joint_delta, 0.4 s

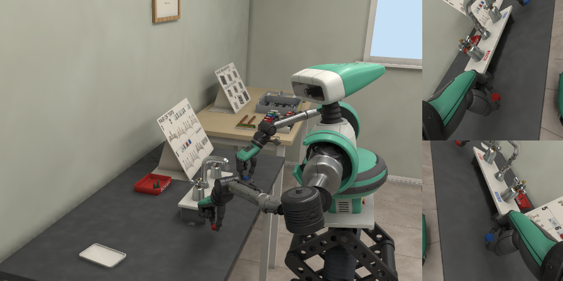R joints 111 90 -116 136 78 -43 2, 390 -215 45, 0 0 -100, 71 71 0, 9, tips 15 29 125, 15 62 126, 7 44 69, -9 40 61, -20 39 55. L joints 112 91 -117 135 79 -43 1, 390 220 44, 0 0 -100, -71 71 0, 9, tips 15 -29 124, 16 -62 126, 7 -44 70, -10 -40 62, -21 -39 56. Torso joints 215. Base. Camera -2 1510 812, 29 -90 -33, -95 -31 2

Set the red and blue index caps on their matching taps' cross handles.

R559386603460598407571491t501509498i501493498m500500496r500501497l500501499 L556398600468592409570491t500493499i501506498m500500495r500499497l500498497 B500500500
